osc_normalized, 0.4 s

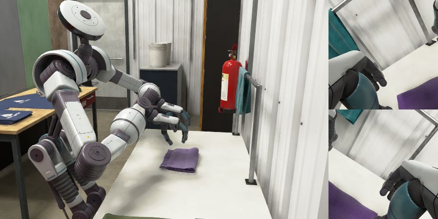R 598 -55 955, 32 1 -95, 95 2 32, 48, tips 21 24 153, 30 92 155, 6 92 155. L 598 142 957, 32 1 -95, -95 -2 -32, 48, tips 21 -24 153, 30 -92 155, 6 -92 154. Base. Camera 739 -1475 1502, -14 96 -26, 99 15 0

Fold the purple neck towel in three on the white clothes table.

[-0.322, -0.007, -0.322, -0.005, 0.158, 0.000, 0.19, 0.000, 0.000, 0.000, 0.000, 0.000, 0.000, 0.000, 0.000, 0.000, -0.281, -0.006, -0.332, -0.001, 0.161, 0.001, 0.20, 0.000, 0.000, 0.000, 0.000, 0.000, 0.000, 0.000, 0.000, 0.000, 0.000, 0.000, 0.000]
